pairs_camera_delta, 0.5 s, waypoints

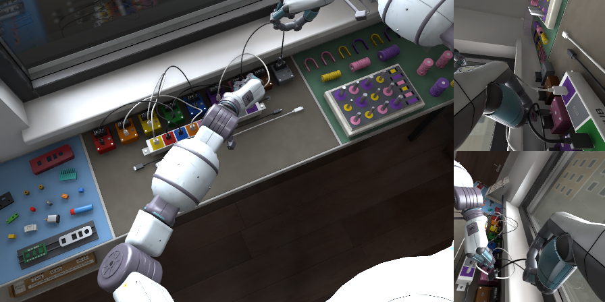R 156 -344 1230, -33 36 87, -94 -7 -33, 0, tips 25 49 134, 28 65 136, 9 56 78. L 47 -212 1381, -20 -46 87, -89 46 4, 0, tips 22 -47 154, 25 -66 155, 9 -56 79. Base. Camera 1299, 0 -37 -93

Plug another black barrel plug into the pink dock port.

R: position x=+0 y=+2 z=+6 thumb thumb_x=+1 thumb_y=+11 thumb_z=-6 index index_x=+2 index_y=-11 index_z=-6 middle middle_x=+0 middle_y=+0 middle_z=+0 | L: position x=-1 y=+5 z=+10 rotation rx=+0.0 ry=+0.5 rz=-0.2 grip=+1 thumb thumb_x=+0 thumb_y=-11 thumb_z=-3 index index_x=+2 index_y=+11 index_z=-3 middle middle_x=+0 middle_y=+0 middle_z=+0 | base forward=+0 left=+0 turn_left=+0.0
